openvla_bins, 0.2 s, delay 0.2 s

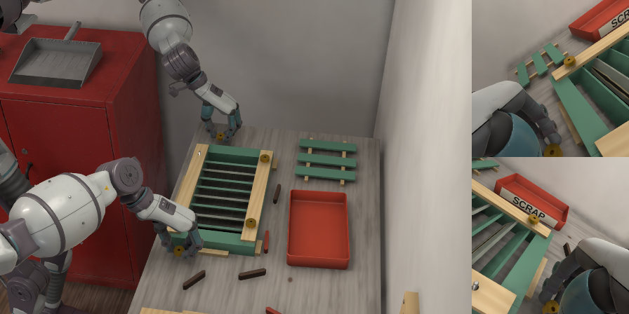R -139 217 1516, 0 77 63, 98 11 -14, 15, tips 22 40 154, 34 72 154, 9 79 155. L -44 -70 1883, 0 78 63, -98 -11 14, 17, tips 21 -36 153, 34 -74 155, 9 -72 154. Base. Camera 1167, -1 -78 -63

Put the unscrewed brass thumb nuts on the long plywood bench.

128 132 131 128 128 128 1 128 126 129 128 129 129 128 129 128 128 131 131 128 128 128 4 128 128 128 128 128 128 128 128 128 128 128 128
